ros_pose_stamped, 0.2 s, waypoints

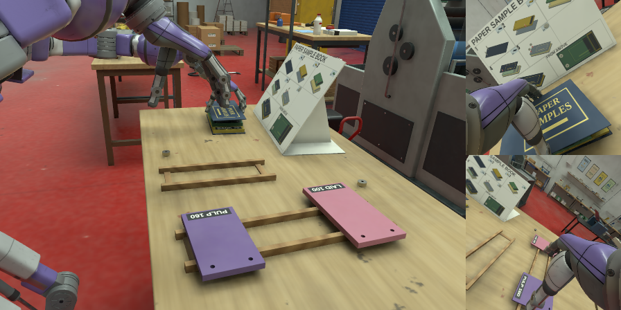R 450 -185 251, 0 0 -100, 100 0 0, 96, tips 15 -12 123, 21 106 124, 4 106 125, -13 107 122. L 645 374 52, 1 1 -100, -100 -1 -1, 96, tips 1 17 119, 22 -102 124, 4 -108 125, -14 -104 120. Base. Camera 382 -791 419, 22 89 -41, 97 -23 3
right_pose: {position: {x: 0.4500, y: -0.1853, z: 0.2513}, orientation: {x: 0.707, y: 0.707, z: 0.000, w: 0.000}}
right_gripper: {position: 0.0960}
right_thumb: {thumb_x: 0.0150, thumb_y: -0.0120, thumb_z: 0.1231}
right_index: {index_x: 0.0211, index_y: 0.1056, index_z: 0.1242}
right_middle: {middle_x: 0.0040, middle_y: 0.1063, middle_z: 0.1253}
right_ring: {ring_x: -0.0125, ring_y: 0.1067, ring_z: 0.1216}
left_pose: {position: {x: 0.6448, y: 0.3739, z: 0.0520}, orientation: {x: -0.710, y: 0.704, z: -0.001, w: 0.005}}
left_gripper: {position: 0.0960}
left_thumb: {thumb_x: 0.0015, thumb_y: 0.0169, thumb_z: 0.1191}
left_index: {index_x: 0.0221, index_y: -0.1019, index_z: 0.1235}
left_middle: {middle_x: 0.0039, middle_y: -0.1078, middle_z: 0.1250}
left_ring: {ring_x: -0.0141, ring_y: -0.1043, ring_z: 0.1200}
base: {forward: 0.0000, left: 0.0000, turn_left: 0.000}

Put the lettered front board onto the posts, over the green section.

right_pose: {position: {x: 0.4501, y: -0.1853, z: 0.2512}, orientation: {x: 0.707, y: 0.707, z: 0.000, w: 0.000}}
left_pose: {position: {x: 0.6451, y: 0.3729, z: 0.0510}, orientation: {x: -0.707, y: 0.707, z: 0.001, w: 0.000}}
left_gripper: {position: 0.0913}
left_thumb: {thumb_x: 0.0012, thumb_y: -0.0019, thumb_z: 0.1235}
left_index: {index_x: 0.0214, index_y: -0.0888, index_z: 0.1258}
left_middle: {middle_x: 0.0038, middle_y: -0.1076, middle_z: 0.1250}
left_ring: {ring_x: -0.0138, ring_y: -0.0954, ring_z: 0.1207}
